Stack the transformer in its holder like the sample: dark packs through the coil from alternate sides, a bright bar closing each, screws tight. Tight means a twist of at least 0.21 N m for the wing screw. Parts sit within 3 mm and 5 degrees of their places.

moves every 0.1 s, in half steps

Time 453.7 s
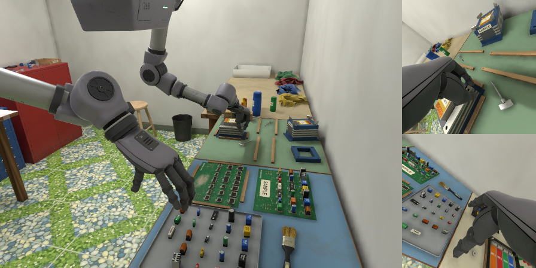C523 R478578361500600500596500472096t515488623i526605624m505606625r484606622l460602603e382496349 L546618540500599510425507434004t515467625i522440626m505456574r489460566l473463560e450549530

L498500507
hold
hold
hold
L499500503499498503500
L498502505
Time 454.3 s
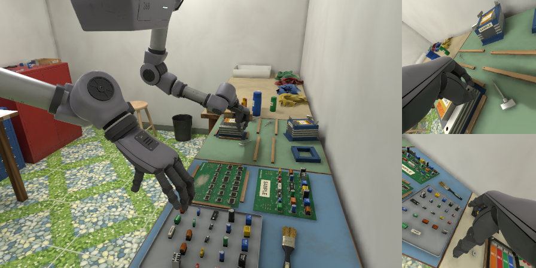C523 R478578361500600500596500472096t515488623i526605624m505606625r484606622l460602603e382496349 L546618541499600510426506433004t515467625i522440626m505456574r489460566l473463560e450549531

hold
hold
hold
L505486492
L511472483498498501500t499504499i500496499
L505460483492494495500t500507500i501493500
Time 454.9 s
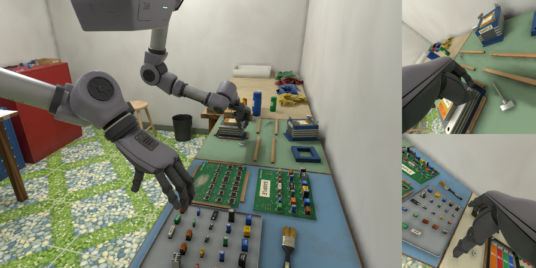C523 R478578361500600500596500472096t515488623i526605624m505606625r484606622l460602603e382496349 L547615539499600509426505433005t515468625i522439626m505456574r489460566l473463560e450549530

L495452491485490488500t500510500i501490500
L482458498479486482500t500511500i501489500
L482466498472482476500t500511500i501489500
L482476498475482477500t500511500i501489500
L484480497478484480500t500512500i501489500
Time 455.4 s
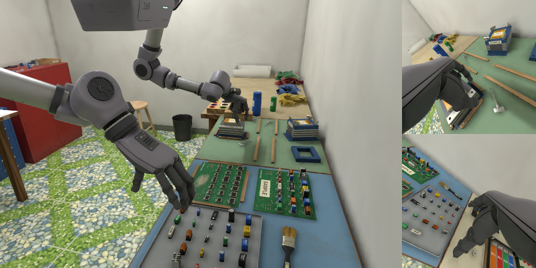C523 R478578361500600500596500472096t515488623i526605624m505606625r484606622l460602603e382496349 L544605537516598490437502423029t515484625i523423626m505456574r489460566l473463560e441544537

L490488497484490487500t500512500i501489500
L494492500491494493500t500512500i501489500
L498496501497498497500t500511500i501489500
Lt500511500i501489500
Lt500511499i501489500
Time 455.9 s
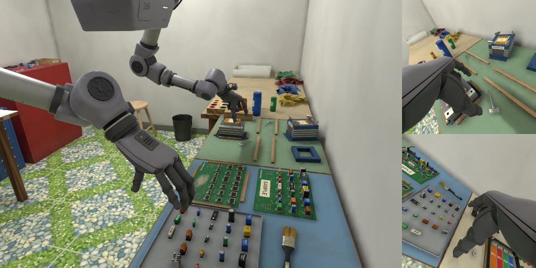C523 R478578361500600500596500472096t515488623i526605624m505606625r484606622l460602603e382496349 L543603537523596483441500419053t515500625i525407626m505456574r489460566l473463560e437541539

Lt500511498i501490499
hold
B500501504
B499501516
B497501534
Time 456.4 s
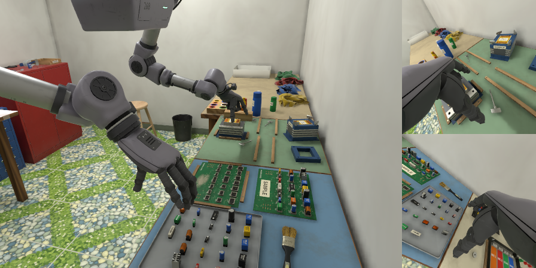C523 R480578362500600500597500474096t515488623i526605624m505606625r484606622l460602603e384496348 L541603539523596484443500418071t515512623i526395625m505456574r489460566l473463560e436541540

B496501549
B495501558
B495502559
B496502553
B497501540
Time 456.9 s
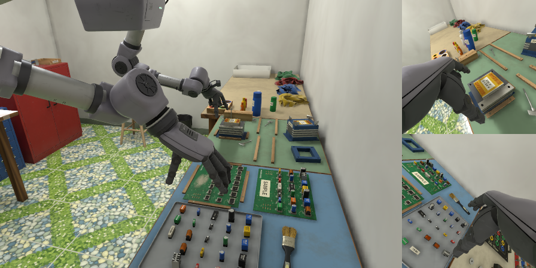C523 R496578371500600500600500494096t515488623i526605624m505606625r484606622l460602603e406496339 L521603557526596488460500408071t515512623i526395625m505456574r489460566l473463560e418541537

B498500524
L499500498
hold
hold
hold
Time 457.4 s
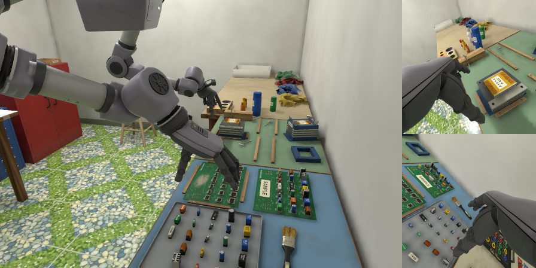C523 R500578374500600500600500499096t515488623i526605624m505606625r484606622l460602603e411496337 L516603560527596490464500407071t515512623i526395625m505456574r489460566l473463560e414541535

hold
hold
L500500500498496494500
L498504501493494488500
L496516501490488478500
L496528501488484473500
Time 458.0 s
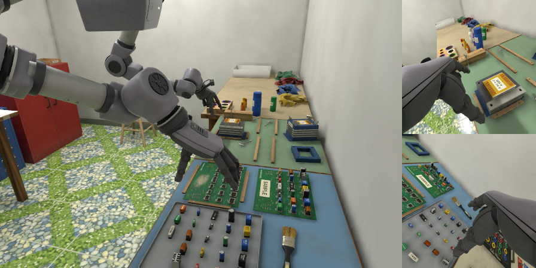C523 R500578374500600500600500499096t515488623i526605624m505606625r484606622l460602603e411496337 L516604560536593487469499405071t515512623i526395625m505456574r489460566l473463560e412540536

L496538499486482467500
L496542499488482466500
L496544499491486476500
L499548498492492484500
L500546500
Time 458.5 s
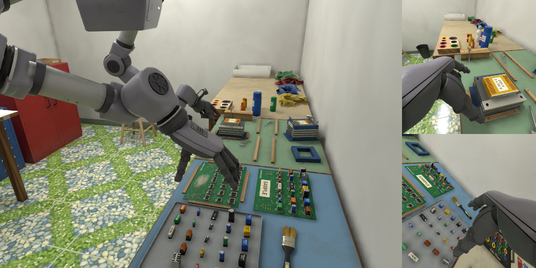C523 R500578374500600500600500499096t515488623i526605624m505606625r484606622l460602603e411496337 L517615560559579485481495402071t515512623i526395625m505456574r489460566l473463560e412540535

L499546503499498498500
L500538500
L500528500
L500516500
hold
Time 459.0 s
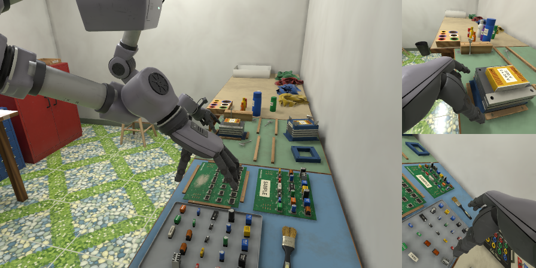C523 R500578374500600500600500499096t515488623i526605624m505606625r484606622l460602603e411496337 L517624560560579485482495402071t515512623i526395625m505456574r489460566l473463560e416543535

hold
hold
hold
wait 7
L508504497
L515508495
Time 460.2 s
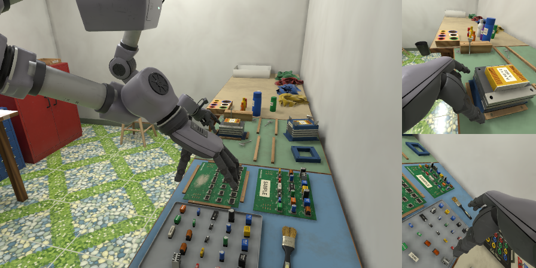C523 R500578374500600500600500499096t515488623i526605624m505606625r484606622l460602603e411496337 L518625560560579485482495402071t515512623i526395625m505456574r489460566l473463560e417543535

L519508495
L519508495
L518508496
L514508497
hold
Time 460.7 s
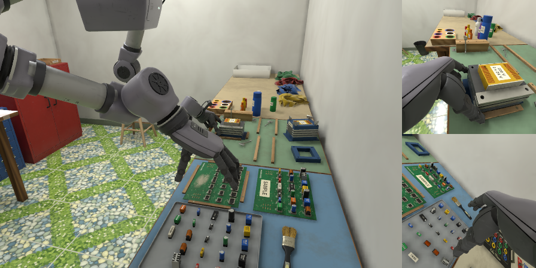C523 R500578374500600500600500499096t515488623i526605624m505606625r484606622l460602603e411496337 L522627558560579485482495402072t515512623i526395625m505456574r489460566l473463560e421546533

L502500499
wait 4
Lt500491501
Lt500489502
hold
Li499505502
Lt501486502i499516504m500500498r500500498l500500498
Lt501473502i498528505m500500497r500500497l500500497
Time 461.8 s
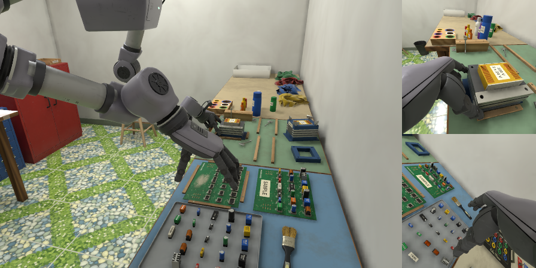C523 R500578374500600500600500499096t515488623i526605624m505606625r484606622l460602603e411496337 L522627558560579485482495402064t515506624i526396625m505456574r489460566l473463559e421546533

Lt501464501i497534504m500500497r500500497
Li498532503m500500497r500500497l500500498
L502502499500502500500t502463499i497533503m500500497r500500497l500500498
Lt503464499i497533503m500500497r500500497l500500498
Li497533503m500500497r500500497l500500498
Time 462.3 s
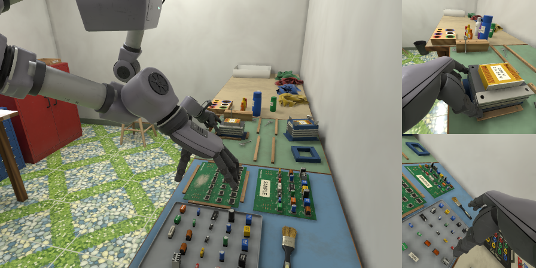C523 R500578374500600500600500499096t515488623i526605624m505606625r484606622l460602603e411496337 L522627558560579485482494402061t514504624i525399626m505456569r489460561l473463555e421546533

Li497533503m500500497r500499497l500499498
Lm500500497r500499497l500499498
Li497533503m500500497l500499498
Li497533503m500500497r500499498l500499498
Li497533503m500499498r500499499
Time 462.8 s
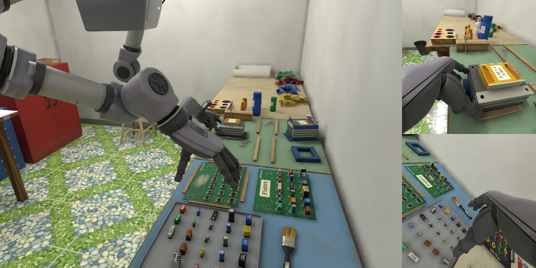C523 R500578374500600500600500499096t515488623i526605624m505606625r484606622l460602603e411496337 L522627558560579485482495402061t514503624i525399626m505456564r488459556l473461552e421546533

Lt503465499i497533503r500498499l500499499
Li497533503l500499499
Li497533503
Li497533503
Li497533503
Li497533503
Li497533503
Li497533503
Li497533503
Li497533503
Li497533503
Li497533503
Li497533503
Li497533503
Li497533503
Li497533503
Lt504465499i497533503
Li497533503
Li497533503
Li497533503
Li497533503
Li497533503
Li497533503
Li497533503
Li497533503
Li497533503
Li497533503
Li497533503
Li497533503
Li497533503
Li497533503
Li497533503
Li497533503
Li497533503
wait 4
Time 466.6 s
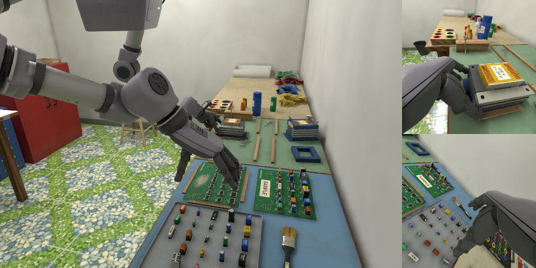C523 R500578374500600500600500499096t515488623i526605624m505606625r484606622l460602603e411496337 L522627558560579485482495402061t514503624i525399626m505455563r488457556l472460551e421546533

hold
hold
Lt503472501i498527503
Lt501489501i499510502
Lt500501500i500499500
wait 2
Lt500500501i500501500
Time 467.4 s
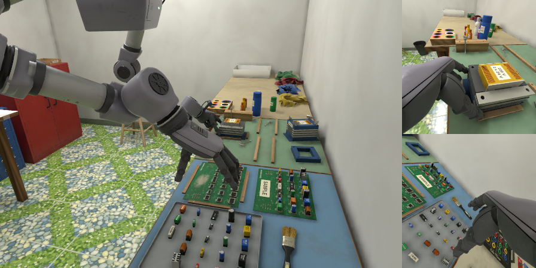C523 R500578374500600500600500499096t515488623i526605624m505606625r484606622l460602603e411496337 L522627558560579485482495402065t514506624i526397625m505455563r488457556l472460551e421546533

hold
Lt501502500
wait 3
Lt501498500i500499500
Lt501497500
Lt501496501
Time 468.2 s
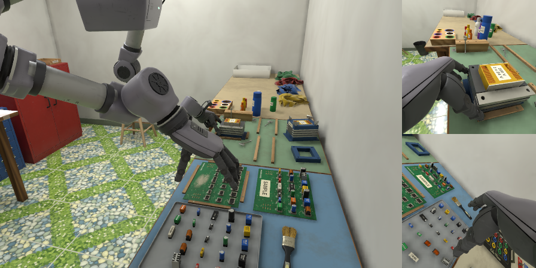C523 R500578374500600500600500499096t515488623i526605624m505606625r484606622l460602603e411496337 L522627558560579485482495402067t515508624i526397625m505455563r488457556l472460551e421546533

hold
Lt500497501
Lt501496501
hold
Lt501495501
hold
Lt501495501i500502500
Lt501494501
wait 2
Lt500493501
Li500502500
Lt500492502
hold
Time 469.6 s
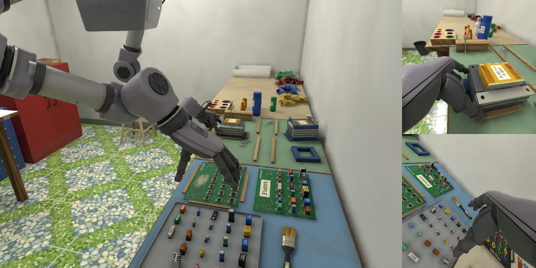C523 R500578374500600500600500499096t515488623i526605624m505606625r484606622l460602603e411496337 L522627558560579485482495402065t515506624i526397625m505455563r488457556l472460551e421546533

Lt501491502
Lt501490502
Lt501489502i500502500
hold
hold
Lt501489502i500502500
hold
Li500501500
hold
Lt501488502i500500499
hold
hold
hold
hold
Li500500499
hold
hold
hold
Li500499499
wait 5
L501500502
L491494505
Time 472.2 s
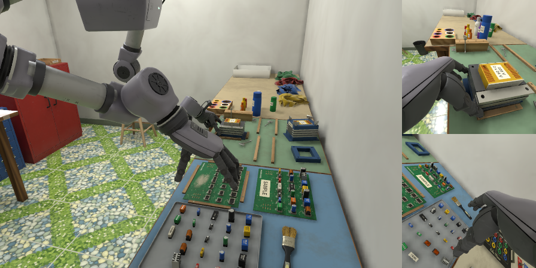C523 R500578374500600500600500499096t515488623i526605624m505606625r484606622l460602603e411496337 L522627558560579484482494402063t515504625i526395624m505455563r488457556l472460551e421546533

L482490509
L476488511t501490501i500499499
L476488511t501492501
L485492505t501498500i500498500
Lt499514497m500501505r500502504l500501504
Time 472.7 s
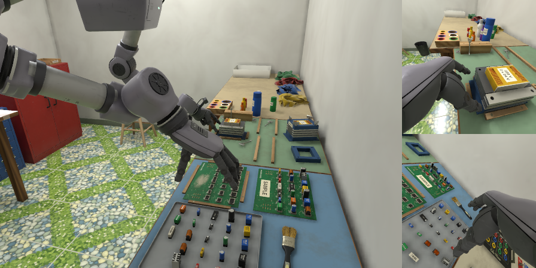C523 R500578374500600500600500499096t515488623i526605624m505606625r484606622l460602603e411496337 L517624560559579485482495402052t516494627i526398626m505455563r488457556l472460551e416543535

Lt499517497m500502507r500501505l501502505
Lt499515497i500499500m500502508r500501505l501502507
Li500499500m500500506r500501506
Lm500499504l500500503
Lr500501504l500500502
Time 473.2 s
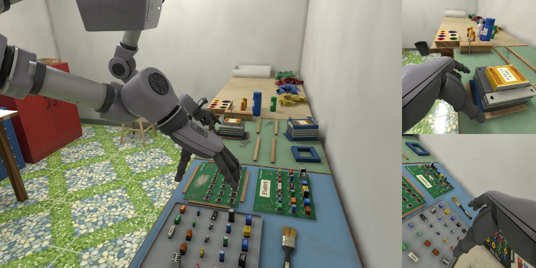C523 R500578374500600500600500499096t515488623i526605624m505606625r484606622l460602603e411496337 L517624560560579485482495402071t515512623i526395625m505457573r489459564l473462558e416543535

hold
L494492502m500500501
L488484502
L481474505
L479468506
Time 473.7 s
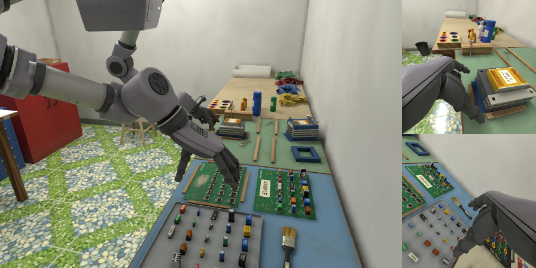C523 R500578374500600500600500499096t515488623i526605624m505606625r484606622l460602603e411496337 L514621560559579485482495402071t515512623i526395625m505456574r489460566l473462559e413540536

L481472507
L487482505
L494490500
hold
L500500500
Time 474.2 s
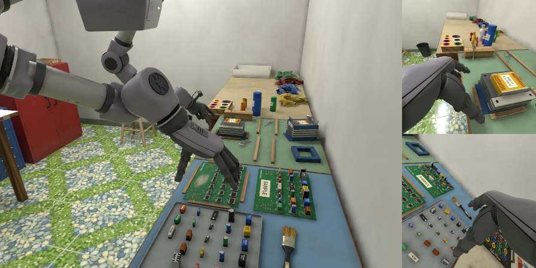C523 R500578374500600500600500499096t515488623i526605624m505606625r484606622l460602603e411496337 L511616561559579485482495402071t515512623i526395625m505456574r489460566l473462559e409537538

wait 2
Lm500500502r500500501
Lm500497518r500502510l500501503
Li500499500m500478541r500495533l501503520
Lm500456545r498464552l497482544
Lm500446532r495437544l490446543
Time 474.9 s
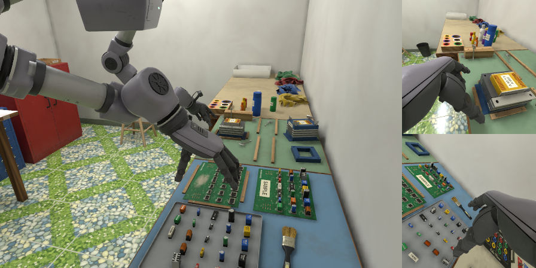C523 R500578374500600500600500499096t515488623i526605624m505606625r484606622l460602603e411496337 L511616561559579485482495402080t515512623i526396625m505438614r489455600l474465582e409537538

Lm500459512r495440522l488439524
Lm500477501r497467503l491458502
Lm500490499r499488498l496484495
Lr500496499l498492496
L507492502501502502500l499495498
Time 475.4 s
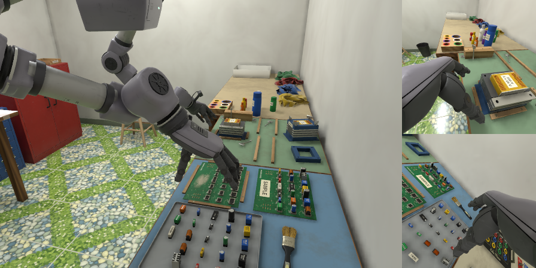C523 R500578374500600500600500499096t515488623i526605624m505606625r484606622l460602603e411496337 L511616561559579485482495402096t515512623i526396625m505395625r484396622l462404606e409537538

L516484503501508504500
L528478507503514508500l500499500
L539478509505520513500l500499499
L550480509508526516500
L558480508509534520500
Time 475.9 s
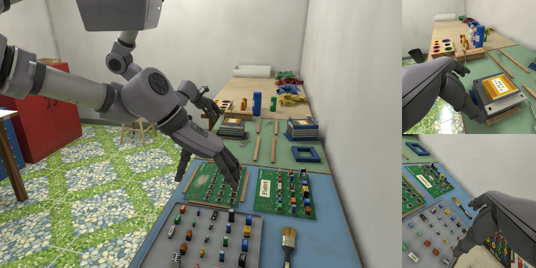C523 R500578374500600500600500499096t515488623i526605624m505606625r484606622l460602603e411496337 L519611563549584479467496406096t515512623i526396625m505394625r484394622l461401605e413539542

L561478510512536521500
L558480508514534520500
L550484507513530517500
L543488506511524513500
L532490505508518510500
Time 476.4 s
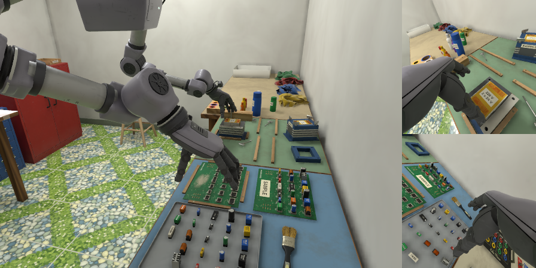C523 R500578374500600500600500499096t515488623i526605624m505606625r484606622l460602603e411496337 L533607565528593478442498419096t515512623i526396625m505394625r484394622l461401605e426543548

L520494501504510505500
L509496501503506503500
L503500501
L501500502500500500500
hold
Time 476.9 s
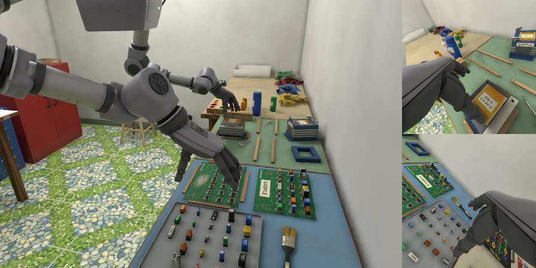C523 R500578374500600500600500499096t515488623i526605624m505606625r484606622l460602603e411496337 L536606565524595478437498422096t515512623i526396625m505394625r484394622l461401605e429544549

hold
B501500494
B502500482
B503499467
B504498454
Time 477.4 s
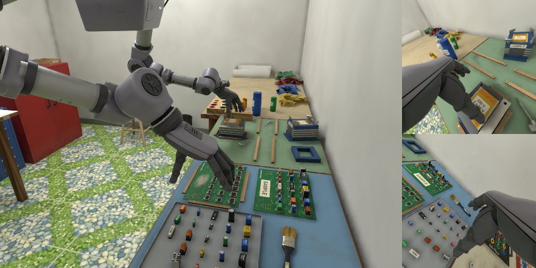C523 R496578371500600500600500493096t515488623i526605624m505606625r484606622l460602603e405496339 L542606560523595477433498426096t515512623i526396625m505394625r484394622l461401605e434544549

B506498444
B507499435
B507499430
B507498429
B507498429
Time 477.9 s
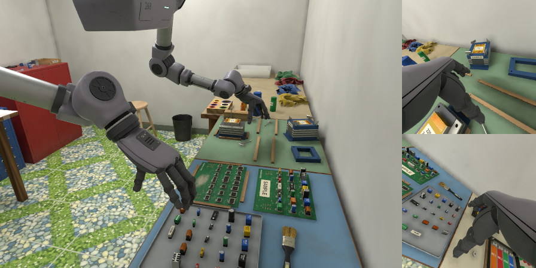C523 R476578360500600500595500469096t515488623i526605624m505606625r484606622l460602603e380496352 L567606533517595472417498444096t515512623i526396625m505394625r484394622l461401605e459544548

B507498433
B506498441
B505498451
B503499465
B502500480
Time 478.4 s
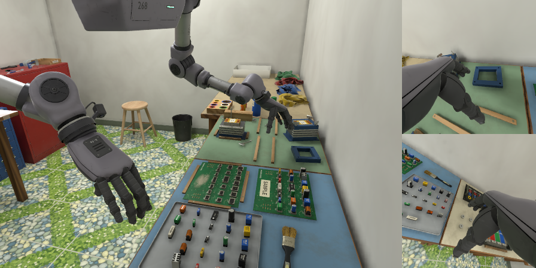C523 R457578355500600500587500451096t515488623i526605624m505606625r484606622l460602603e362496367 L581606505511595469408498462096t515512623i526396625m505394625r484394622l461401605e479544543

hold
L500500500
hold
hold
hold
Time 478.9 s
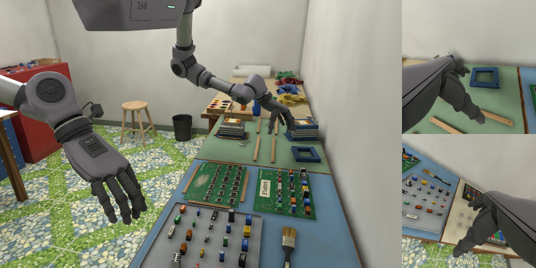C523 R456578355500600500586500450096t515488623i526605624m505606625r484606622l460602603e361496368 L582606504510595469407498463096t515512623i526396625m505394625r484394622l461401605e481544542

L509500497503504501500
L521500492507510502500
L534506488511518502500
L541516485514524503500
L550526480518530504500
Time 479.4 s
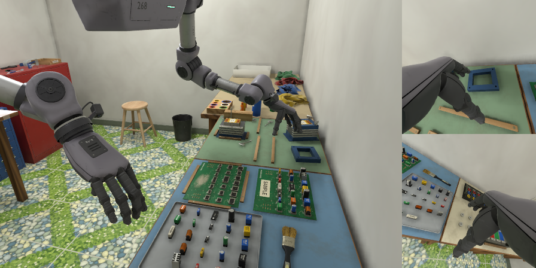C523 R456578355500600500586500450096t515488623i526605624m505606625r484606622l460602603e361496368 L588608501505597476403499475096t515512623i526396625m505394625r484394622l461401605e487546538

L558532477522534503500
L559534476524536502500
L554534478523534500500
L545534484519528499500
L537532484515522499500
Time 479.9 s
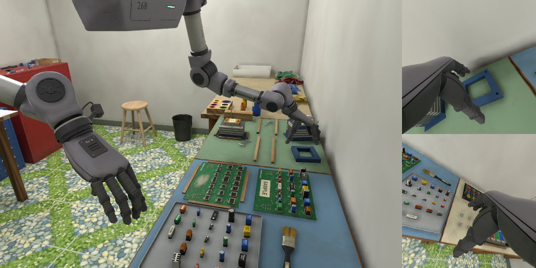C523 R456578355500600500586500449096t515488623i526605624m505606625r484606622l460602603e361496368 L603618496499600495400500506096t515512623i526396625m505394625r484394622l461401605e503551524

L526526490510514498500
L515520495506508498500
L504512499
hold
L500500500
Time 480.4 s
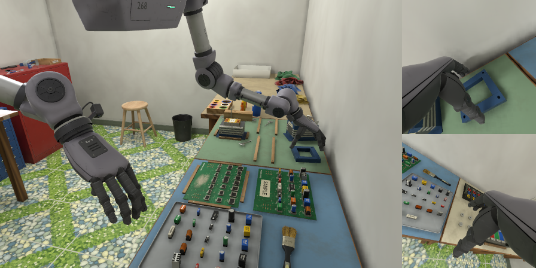C523 R456578355500600500586500450096t515488623i526605624m505606625r484606622l460602603e361496368 L607622495500600500401500513096t515512623i526396625m505394625r484394622l461401605e507551519

hold
L500502500
L500514500
L499528498
L499530498
L498524501
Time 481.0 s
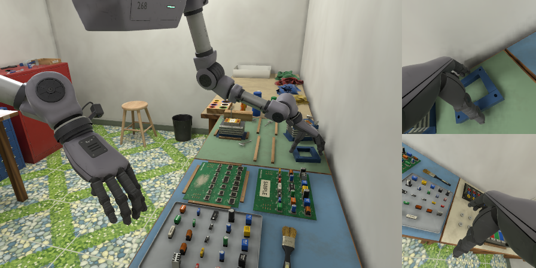C523 R456578355500600500586500450096t515488623i526605624m505606625r484606622l460602603e361496368 L607627494500600500401500513096t515512623i526396625m505394625r484394622l461401605e508551516

hold
L500504500
hold
hold
Lt500499501i500502501m500502500r500502500l501503501
Lt500496501i500505500m500505500r500505500l501505503
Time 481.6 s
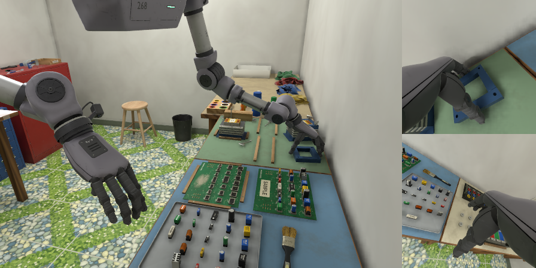C523 R456578355500600500586500450096t515488623i526605624m505606625r484606622l460602603e361496368 L607629495500600500401500513096t515512623i526396625m505394625r484394622l461403606e509551516

Lt500494501l501505502
Lt500492501i500499500m500505500r500505500l501505502
L500500500t500498501m500505500r500505500l500502501
Lm500505500r500501500l501504502
Lt500488504i499509502m500503501r500502500l499497499
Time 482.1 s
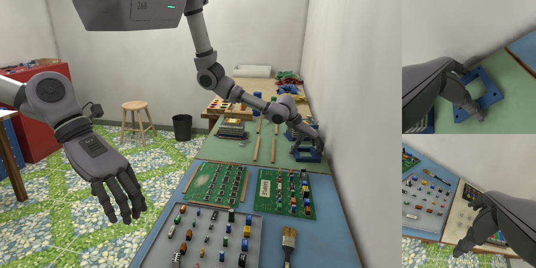C523 R456578355500600500586500450096t515488623i526605624m505606625r484606622l460602603e361496368 L607629495500600500401500513096t515510624i526397625m505400625r484400622l463410609e509551516

Lt501474504i499516502m500505500r500503501
Lt501462503i499520502m500508500r500505501
Li499518502m500509500
Li499518502m500510500r500506501
hold
Lt502466502m500511501
L500498500
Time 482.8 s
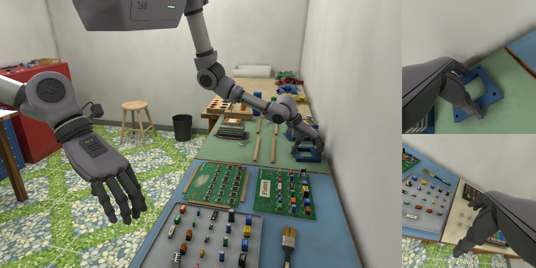C523 R456578355500600500586500450096t515488623i526605624m505606625r484606622l460602603e361496368 L607629495500600500401500513090t514506625i525400625m505400625r484400622l462406607e509551516

L500486500
L499470503500498500500
L488454513500492500500
L473446525499486498500
L449448542500474500500
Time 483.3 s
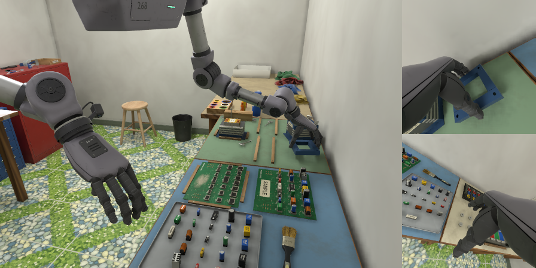C523 R456578355500600500586500450096t515488623i526605624m505606625r484606622l460602603e361496367 L604620497500600500400500507090t514506625i525400625m505400625r484400622l462406607e504551522

L433456556500464500500
L425462564500458500500
L422468567499454503500
L420472567501450502500
L419474570500450500500
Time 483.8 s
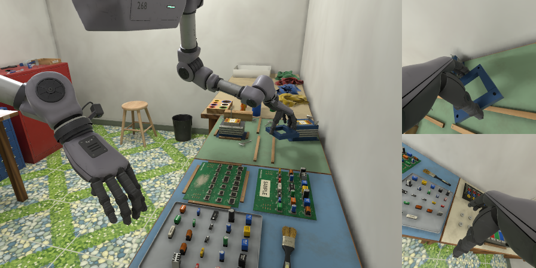C523 R456578355500600500586500450096t515488623i526605624m505606625r484606622l460602603e361496367 L583610515500600500406500467090t514506625i525400625m505400625r484400622l462406607e486546538

L419478570500450500500
L419478570501448502500
L420482567501448502500
L419484570501448502500t501467502i499519502r500506501
L418486573499448503500
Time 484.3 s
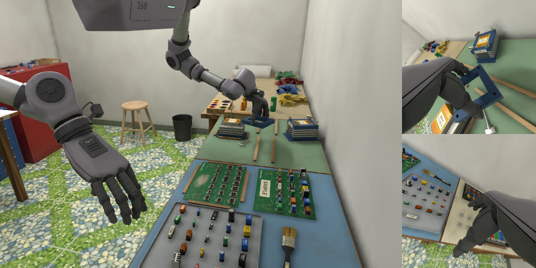C523 R456578355500600500586500450096t515488623i526605624m505606625r484606622l460602603e361496367 L561604534500600499432499427090t514506625i525400625m505400626r484400622l462406607e474536553

L417486571500450500500
L419490570500452500500
L423498564501458502500
L437508555501466502500
L453520541501476502500
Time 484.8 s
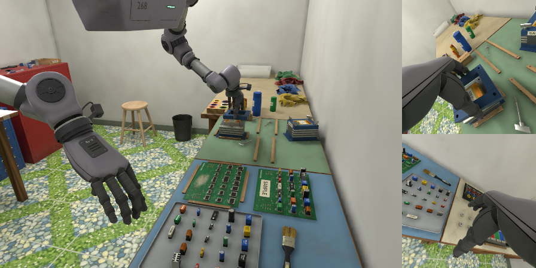C523 R456578355500600500586500450096t515488623i526605624m505606625r484606622l460602603e361496367 L542603550501600499465499406090t514506625i525401625m505400626r484400622l462406607e468521567

L473526525501486502500
L492524507
L502514499t502467502i499518502r500506501
hold
hold
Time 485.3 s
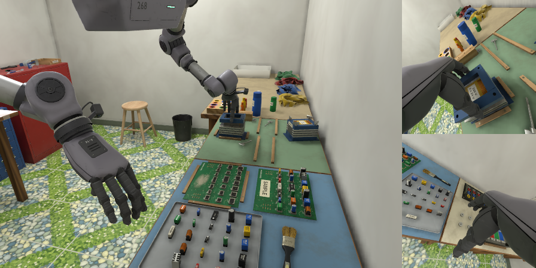C523 R456578355500600500586500449096t515488623i526605624m505606625r484606622l460602603e361496368 L538608554500600499473499404090t514506625i525401625m505400626r484400622l462406607e466522565

hold
hold
L500500500499500504500
L500502500500500506500
L502502499
